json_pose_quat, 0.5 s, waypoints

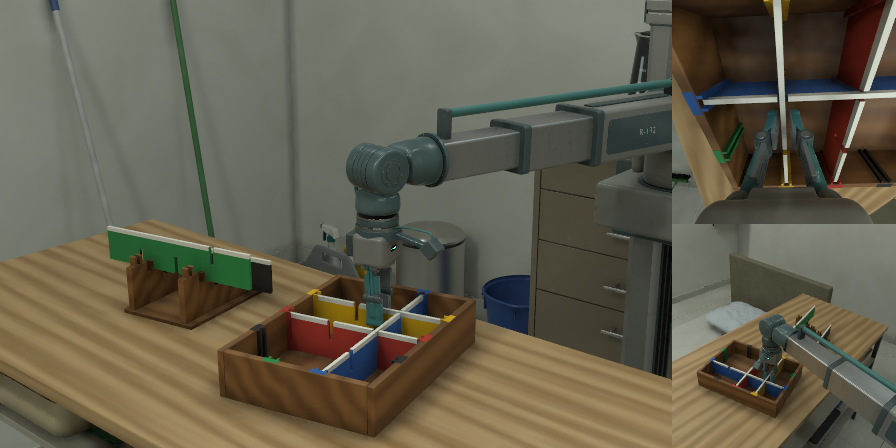R 792 -132 878, 0 0 -100, 97 23 0, 14. Base. Camera 1862 796 1470, -69 -66 -30, -68 73 -2
{"arm": {"position": [0.792, -0.132, 0.878], "rotation": [0.000, -0.622, -0.783, -0.003], "gripper": 0.014}, "base": [0.000, 0.000, 0.000]}

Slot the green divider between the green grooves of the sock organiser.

{"arm": {"position": [0.793, -0.139, 0.924], "gripper": 0.018}}
